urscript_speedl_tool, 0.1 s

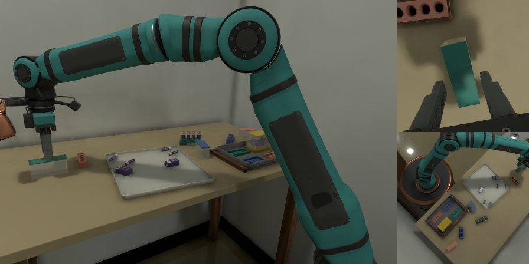R -420 294 690, 0 100 0, 58 0 -82, 45. Camera 367, 2 29 96, 100 -6 0

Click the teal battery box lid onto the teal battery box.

speedl(in_tool([-0.001, -0.003, 0.046, 0.00, 0.00, 0.00]), a=5)
rq_move(151)
